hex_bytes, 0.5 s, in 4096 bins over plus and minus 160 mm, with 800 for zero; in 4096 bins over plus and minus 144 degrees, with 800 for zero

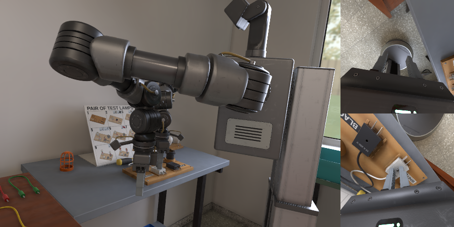R -17 354 976, 0 100 0, 28 0 -96, 13. L -64 320 676, 0 100 0, -3 0 100, 50. Base. Camera 403, 1 12 99, 100 -9 0

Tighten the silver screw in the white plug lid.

8068078027FF800594E1A8008008008008008008B7800800800
